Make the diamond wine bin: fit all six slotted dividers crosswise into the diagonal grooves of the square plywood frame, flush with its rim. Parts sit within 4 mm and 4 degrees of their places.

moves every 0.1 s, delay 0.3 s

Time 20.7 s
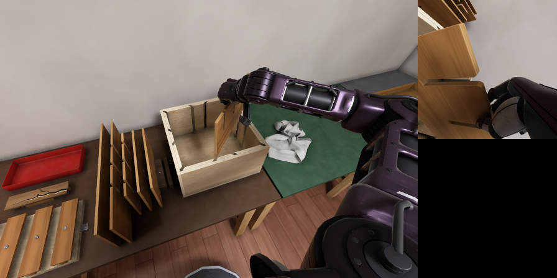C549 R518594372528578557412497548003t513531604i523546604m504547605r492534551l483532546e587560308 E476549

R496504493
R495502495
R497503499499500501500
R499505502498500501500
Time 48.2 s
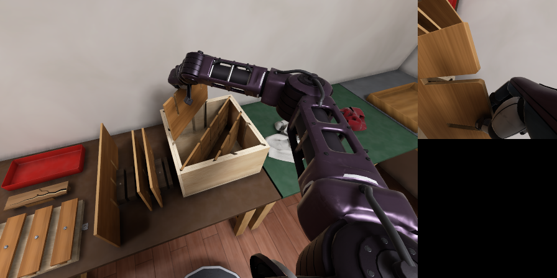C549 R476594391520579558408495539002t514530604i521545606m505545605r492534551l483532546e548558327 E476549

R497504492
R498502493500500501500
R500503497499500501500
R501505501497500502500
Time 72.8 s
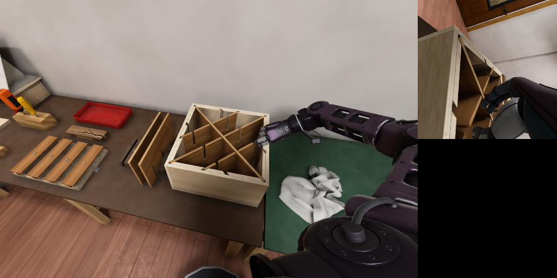C549 R549628358466583543415492448028t513519604i520559606m505560605r492533555l482532550e597564296 E476549

R439500505499511499500
R437500505499511499500
R437499505499511499500
R436499505499512499500e472502527
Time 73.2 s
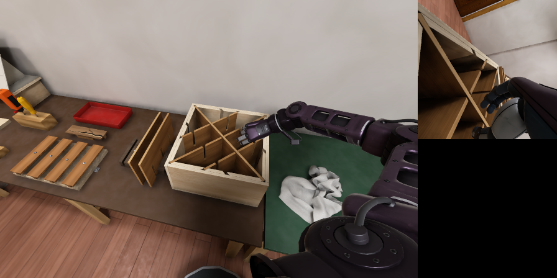C549 R531628359473585546409494458028t513519604i520559606m505560605r492533555l482532550e595566298 E476549

R437499504499512499500
R437499504499511499500
R437499504500511499500
R437499505500512499500
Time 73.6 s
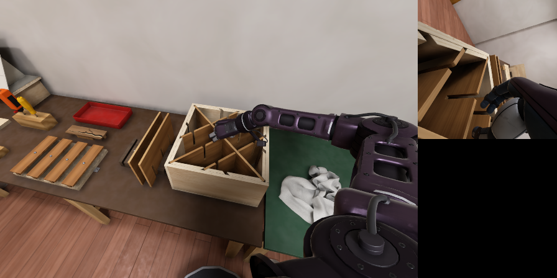C549 R507628362482586548404494473028t513519604i520559606m505560605r492533555l482532550e586569307 E476549

R437500505499512498500
R437500506499512498500
R437501506499512498500
R437501506499513499500
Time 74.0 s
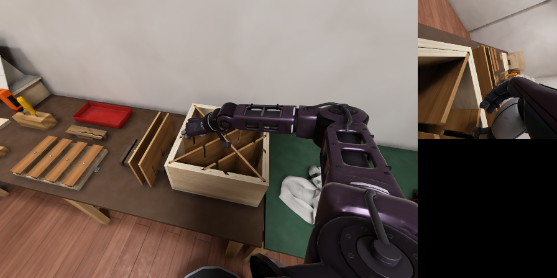C549 R483627363490586549401496487028t513519604i520559606m505560605r492533555l482532550e570571318 E476549

R437501505499513499500
R438501505499512498500
R440503505500511498500
R445507504500511498500
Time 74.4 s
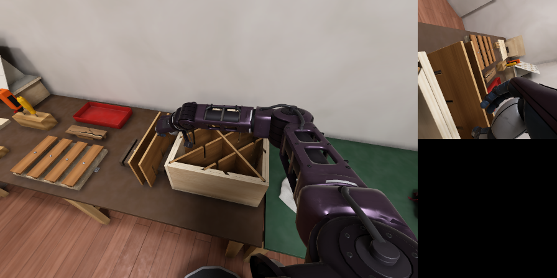C549 R458627365499587548400497503028t513519604i520559606m505560605r492533555l482532550e547577323 E476549

R458513503500509499500
R473516502500506499500
R488513501
hold
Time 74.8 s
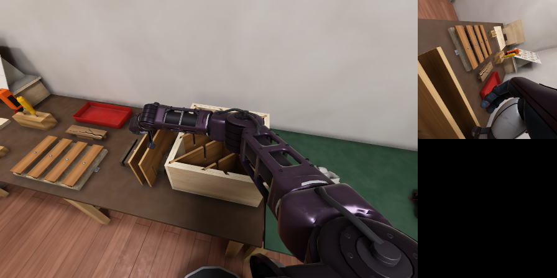C549 R436628367508588547402500518028t513519604i520559606m505560605r492533555l482532550e520579322 E476549

hold
hold
hold
hold
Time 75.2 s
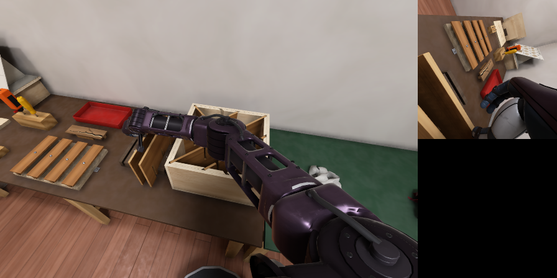C549 R431632368510588547402500521028t513519604i520559606m505560605r492533555l482532550e510581318 E476549

hold
R501502500
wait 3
R501508502t500504500i500494500m500495500
R501516505
